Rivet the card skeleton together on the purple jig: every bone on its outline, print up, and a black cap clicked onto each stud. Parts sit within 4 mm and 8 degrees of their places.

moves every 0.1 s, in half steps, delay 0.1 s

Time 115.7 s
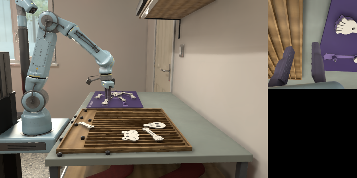C510 R466562516505600501467501594033e395465516

R474500395498568499500
R476500393498568499500
R475500388498570499500
R473502384498568499500
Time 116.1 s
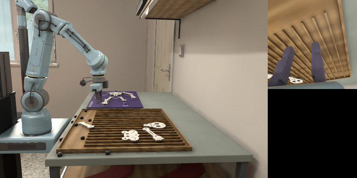C510 R461562493506600498518501598033e392464512

R471500383498568499500
R472500388500562500500
R477502402500550500500e530508487
R483508427498534499500
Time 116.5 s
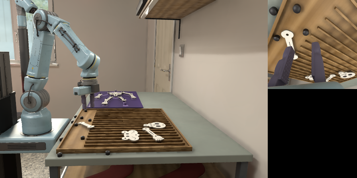C510 R455562468505600495563501577033e395465508

R490510457498518499500
R495506481
hold
R502500501499500502500
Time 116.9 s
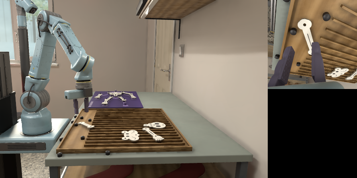C510 R452563457505600493576501566033e400466506

hold
hold
hold
R508514489500500500494
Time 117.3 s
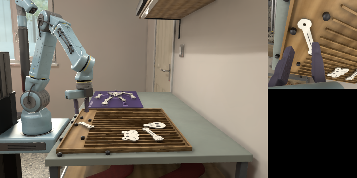C510 R452563457504600493576502565033e400466506

R516530479
R517538478
R512538484498500499500
R508532489
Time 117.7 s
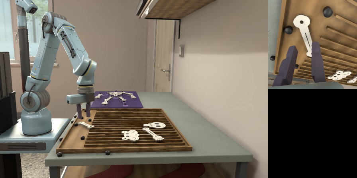C510 R455569454504600493576502565027e407469504

R504526495
R501516498
R501512498
hold
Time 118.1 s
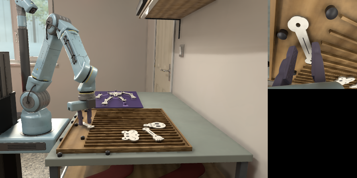C510 R456574452504600492576502566027e411471503

hold
hold
R498500499500500500485
hold
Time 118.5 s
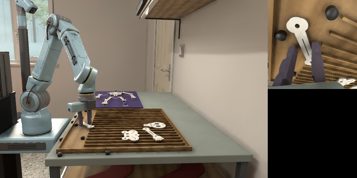C510 R456575452504600492576502565027e412471502

R498500499
hold
hold
R500500500500500500496
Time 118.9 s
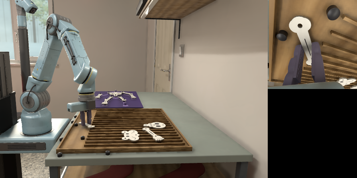C510 R456575452504600492576502565015e412471502

hold
hold
R500486500
R499468504500498500500
R498454526500492500500
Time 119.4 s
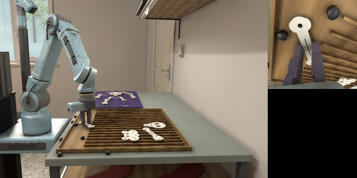C510 R456574452504600492576502565015e411471503

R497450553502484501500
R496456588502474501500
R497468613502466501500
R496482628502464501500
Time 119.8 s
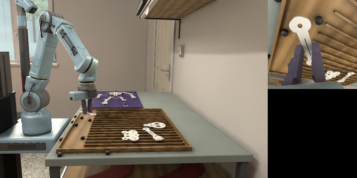C510 R455564463505600493568501574015e400466508

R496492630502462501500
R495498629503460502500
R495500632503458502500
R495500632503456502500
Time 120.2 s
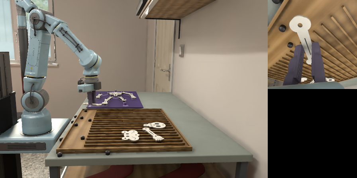C510 R454562491505600496544501590011e387463512

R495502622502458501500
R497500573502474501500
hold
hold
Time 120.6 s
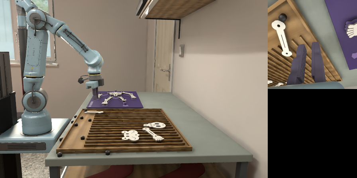C510 R453562515505600498518501598011e384463514

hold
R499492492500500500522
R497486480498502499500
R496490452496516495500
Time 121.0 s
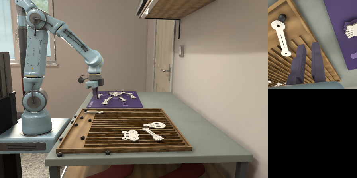C510 R453561514505600498517501598014e383463514

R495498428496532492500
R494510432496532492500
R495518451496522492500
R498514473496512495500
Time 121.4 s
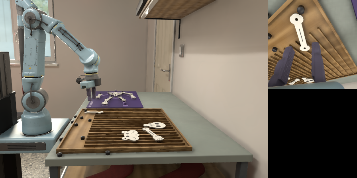C510 R452561501509599495534502594033e381463512

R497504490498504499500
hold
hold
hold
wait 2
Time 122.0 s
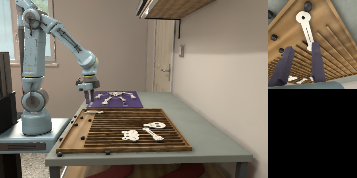C510 R452562498511599493539502592033e381463512

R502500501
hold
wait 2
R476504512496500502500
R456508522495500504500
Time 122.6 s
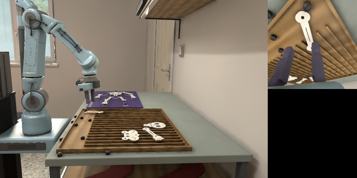C510 R452562498511599493539503592033e381463512

R465506516
hold
hold
hold
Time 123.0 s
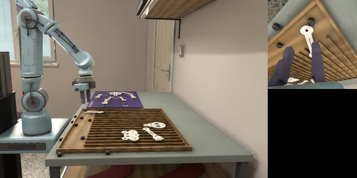C510 R446563501509599490539505592033e376462511

R528512486501502498494
R555524474
R559534472503500500500
R541534479504500498500
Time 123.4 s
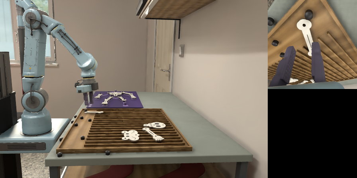C510 R452566498510599491540505592027e384463512

R527530485502500497500
R514524495
R504516498
R501512498
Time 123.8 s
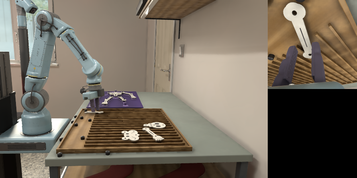C510 R458573495511599493540502592027e395465514

R500506500
hold
hold
R500500500
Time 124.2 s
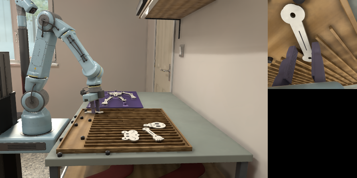C510 R458574495511599493540502592027e397465514

R500500500500500500485
R500500497
hold
hold
hold
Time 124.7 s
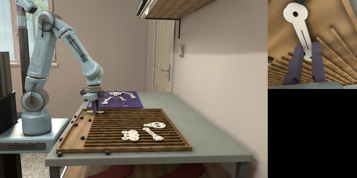C510 R458574495511599493540502592015e397465514

hold
R500500500500500500496
hold
hold
R500486500
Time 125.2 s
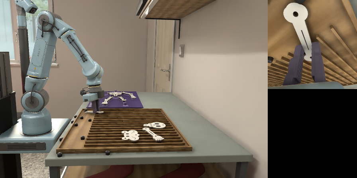C510 R458574495511599493540502592015e397465514

R498468506500498500500
R497454528500492500500
R498450556502484501500
R497458590502474504500
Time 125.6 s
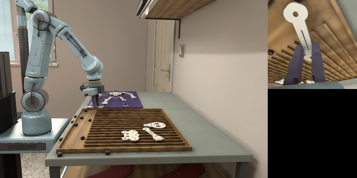C510 R458567499511599493536502593015e391464513

R496472618502466504500
R495488629502460504500
R493496631502458504500
R494500634502458504500
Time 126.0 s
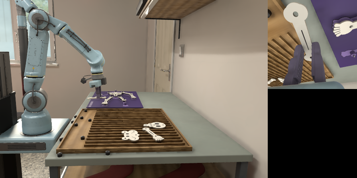C510 R456562524509600497510502599015e385463515

R492500632502456504500
R494500634502454504500
R493500631501454506500
R494502634501454506500
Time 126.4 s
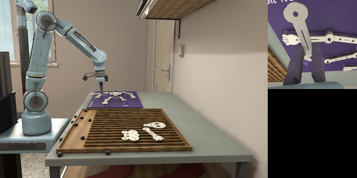C510 R455561553507600500477501597015e389464522

R492502632501456506500
R493500631500456503500
R495500632500456503500
R495502629499460504500
